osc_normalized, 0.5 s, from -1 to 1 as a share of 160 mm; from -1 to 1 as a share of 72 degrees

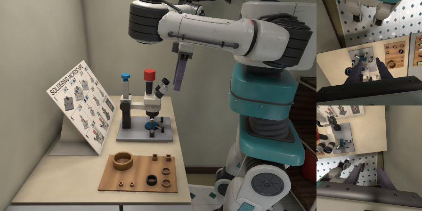R 389 -260 318, 0 1 -100, 8 -100 -1, 58. L 335 37 251, 13 5 -99, -29 96 1, 51. Base. Camera 164 805 535, 27 -86 -43, -95 -32 3

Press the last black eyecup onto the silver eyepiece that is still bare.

[0.000, 0.000, 0.000, 0.000, 0.000, 0.000, 0.10, -0.092, 0.831, -0.349, -0.049, 0.190, -0.042, 0.19, 0.000, 0.000, 0.000]
